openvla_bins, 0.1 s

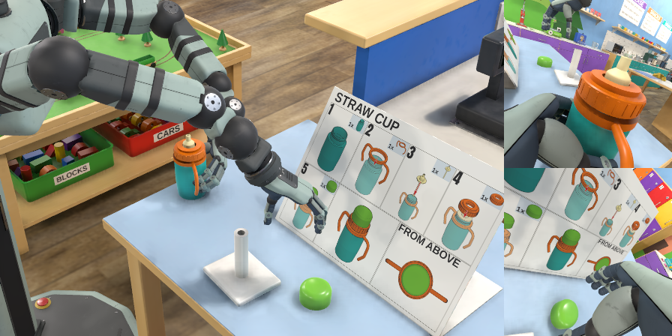R 72 92 1197, 0 82 58, 100 4 -5, 75, tips 12 -4 104, 17 83 105, 4 83 105, -10 84 102. L -136 13 1476, -77 61 -21, -56 -47 68, 59, tips 12 -5 104, 17 -76 105, 3 -77 105, -10 -77 102. Base. Camera 902, 0 -82 -57

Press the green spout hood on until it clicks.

137 143 125 128 124 125 238 128 128 128 128 128 128 128 128 128 128 128 128 128 128 128 128 128 128 141 128 128 128 128 128 128 128 128 128 128 128 128 128 128 128
